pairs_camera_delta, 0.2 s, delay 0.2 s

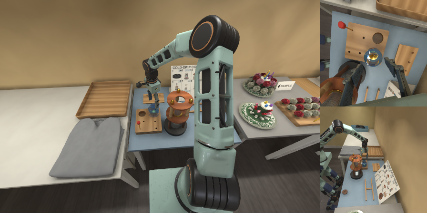R -47 -34 803, 0 65 76, -53 -65 55, 78. Base. Camera 763, 0 -64 -76

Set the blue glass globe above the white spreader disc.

position x=+0 y=+6 z=+6 rotation rx=+0.2 ry=-0.1 rz=+0.1 | base forward=+0 left=+0 turn_left=+0.0
